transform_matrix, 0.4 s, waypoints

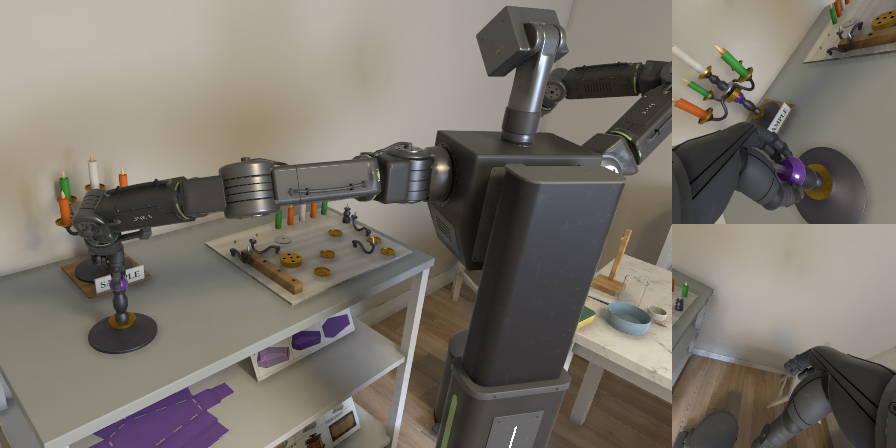R 482 -299 1184, 0 0 -100, 100 0 0, 81, tips 13 -10 103, 18 89 104, 3 90 105, -11 90 102, -24 88 86. L 190 762 951, -13 -4 -99, -99 -10 13, 30, tips 13 -17 104, 21 -60 105, 5 -59 105, -9 -36 47, -18 -35 43. Base. Camera -803 594 1543, 87 -25 -42, -24 -97 9
right matrix: 0.000 1.000 -0.002 0.482 1.000 0.000 -0.001 -0.299 -0.001 -0.002 -1.000 1.184; gripper: 0.081; thumb: 0.013 -0.010 0.103; index: 0.018 0.089 0.104; middle: 0.003 0.090 0.105; ring: -0.011 0.090 0.102; little: -0.024 0.088 0.086
left matrix: 0.106 -0.986 -0.128 0.190 -0.994 -0.102 -0.036 0.762 0.023 0.131 -0.991 0.951; gripper: 0.030; thumb: 0.013 -0.017 0.104; index: 0.021 -0.060 0.105; middle: 0.005 -0.059 0.105; ring: -0.009 -0.036 0.047; little: -0.018 -0.035 0.043
base: 0.000 0.000 0.000

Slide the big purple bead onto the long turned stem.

left matrix: 0.106 -0.986 -0.128 0.190 -0.994 -0.102 -0.036 0.762 0.023 0.131 -0.991 0.957; gripper: 0.033; thumb: 0.013 -0.015 0.104; index: 0.021 -0.061 0.105; middle: 0.005 -0.060 0.105; little: -0.018 -0.034 0.044
